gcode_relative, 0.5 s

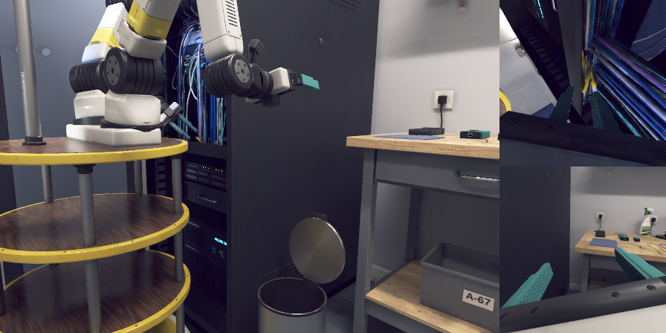R 369 -480 1041, 98 17 -7, 18 -94 28, 110. L 451 142 901, 45 -65 -62, 71 -16 68, 32. Camera -313 -1053 988, 67 73 -16, 74 -68 1

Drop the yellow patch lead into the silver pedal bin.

T2 G91 G1 X12.6 Y-17.2 Z-17.2 A0.6 B0.0 C0.1 S31.6
